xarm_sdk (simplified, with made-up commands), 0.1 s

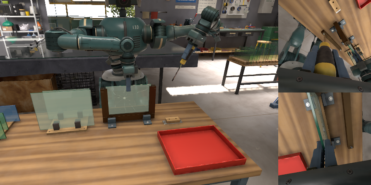R 392 -18 945, 0 0 -100, -100 0 0, 4. L 362 275 1083, -9 -39 -91, 62 -74 25, 29. Base. Camera 1179 -109 1279, -90 16 -41, 18 98 1
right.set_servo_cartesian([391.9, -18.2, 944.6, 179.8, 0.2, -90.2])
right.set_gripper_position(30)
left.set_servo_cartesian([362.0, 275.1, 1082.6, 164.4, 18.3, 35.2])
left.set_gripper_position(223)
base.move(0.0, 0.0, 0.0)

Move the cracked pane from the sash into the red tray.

right.set_servo_cartesian([392.0, -18.3, 963.6, 179.9, 0.2, -90.2])
right.set_gripper_position(0)
left.set_servo_cartesian([361.9, 275.1, 1082.9, 164.4, 18.3, 35.2])
left.set_gripper_position(9)
base.move(0.1, 0.0, 0.0)
